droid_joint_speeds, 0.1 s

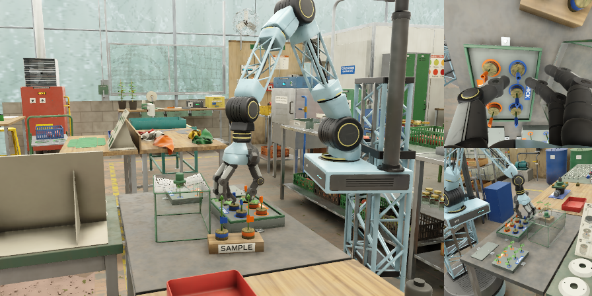R joints -12 21 29 125 -14 34 33, 476 321 95, 2 6 -100, 96 29 4, 31, tips 0 -29 176, 30 61 178, 0 25 178, -30 61 178. Torso joints 468. Base. Camera 549 1517 451, -1 -99 -16, -100 1 -1

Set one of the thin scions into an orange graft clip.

[0.07, -0.14, 0.06, -0.04, 0.13, 0.16, -0.07, 0.80, 0.000, 0.000, 0.000, 0.000, 0.000, 0.000, 0.000, 0.000, 0.000, 0.000, 0.000, 0.000, 0.000, 0.000, 0.000, 0.00]
